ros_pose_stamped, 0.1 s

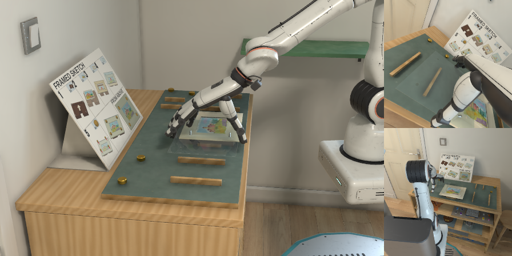R 575 54 80, 3 0 -100, 99 -16 3, 136, tips 22 -32 167, 35 189 154, 5 177 173, -22 188 155, -39 133 153. Base. Camera 709 1332 664, -6 -92 -39, -100 7 -1
pose: {position: {x: 0.5748, y: 0.0541, z: 0.0798}, orientation: {x: 0.760, y: 0.650, z: 0.011, w: 0.011}}
gripper: {position: 0.1363}
thumb: {thumb_x: 0.0221, thumb_y: -0.0318, thumb_z: 0.1667}
index: {index_x: 0.0353, index_y: 0.1886, index_z: 0.1539}
middle: {middle_x: 0.0045, middle_y: 0.1774, middle_z: 0.1727}
ring: {ring_x: -0.0218, ring_y: 0.1875, ring_z: 0.1547}
little: {little_x: -0.0393, little_y: 0.1335, little_z: 0.1526}
base: {forward: 0.0000, left: 0.0000, turn_left: 0.000}

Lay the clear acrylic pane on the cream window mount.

pose: {position: {x: 0.5659, y: 0.0099, z: 0.0808}, orientation: {x: 0.759, y: 0.651, z: 0.009, w: 0.013}}
thumb: {thumb_x: 0.0213, thumb_y: -0.0262, thumb_z: 0.1691}
index: {index_x: 0.0350, index_y: 0.1891, index_z: 0.1537}
middle: {middle_x: 0.0050, middle_y: 0.1697, middle_z: 0.1762}
ring: {ring_x: -0.0218, ring_y: 0.1872, ring_z: 0.1552}
little: {little_x: -0.0393, little_y: 0.1341, little_z: 0.1522}
base: {forward: 0.0001, left: 0.0002, turn_left: 0.000}
